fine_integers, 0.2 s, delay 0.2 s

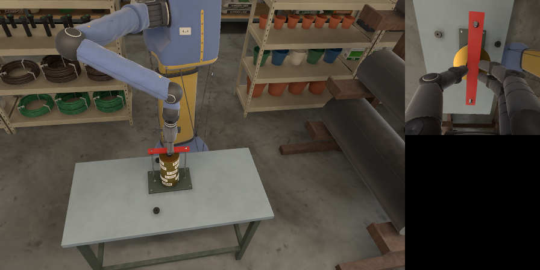R 688 -320 297, -3 -4 -100, -98 21 2, 20, tips 0 -21 176, 15 21 178, -15 21 178. Base. Camera 1536 -563 1345, -61 31 -73, 37 93 8
68794,-32019,29663,19460,-24048,239,1985,0,-2095,17551,1517,2142,17754,-1517,2139,17768,0,0,0

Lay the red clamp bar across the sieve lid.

68892,-32071,29399,19503,-24090,-65,493,0,16,16651,1517,250,17041,-1517,251,17072,2,2,4
